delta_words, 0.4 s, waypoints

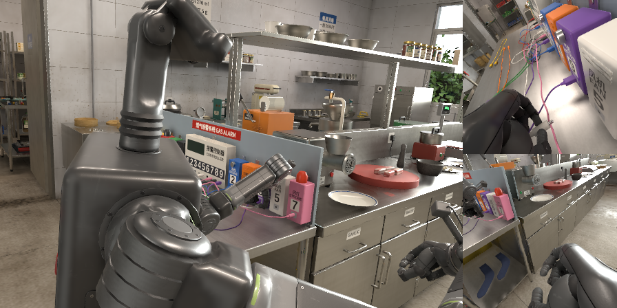R 392 394 711, -59 74 33, 49 1 87, 10, tips 18 29 106, 17 65 108, 7 43 74, -10 40 66, -21 40 59. L 126 467 1240, 11 98 15, 73 2 -68, 0, tips 20 -35 107, 18 -56 109, 6 -45 63, -11 -44 56, -22 -42 51. Base. Camera 526, 1 21 98, 100 -6 0

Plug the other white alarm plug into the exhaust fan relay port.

R left 2 up 1 away 3 tipaway 0 open 1t498499501i500500500m500500499r500500500l500500500 L left 2 down 1 away 2 tipaway 0 close 1t501490495i503511493m500500500r500501500l500500500 B492521481
